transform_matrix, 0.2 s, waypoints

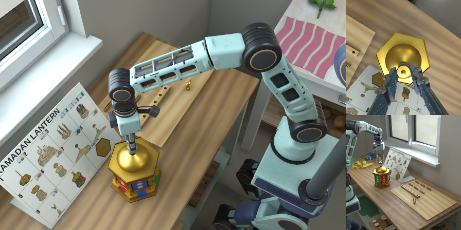R 478 298 256, -1 0 -100, -74 67 1, 28. Base. Camera 70 757 1242, 29 -51 -81, -87 -50 1
matrix: -0.675 -0.738 -0.006 0.478 -0.738 0.675 0.002 0.298 0.003 0.006 -1.000 0.256; gripper: 0.028
base: 0.000 0.000 0.000

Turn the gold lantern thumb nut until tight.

matrix: -0.942 -0.336 -0.004 0.480 -0.336 0.942 0.004 0.299 0.003 0.005 -1.000 0.256; gripper: 0.000
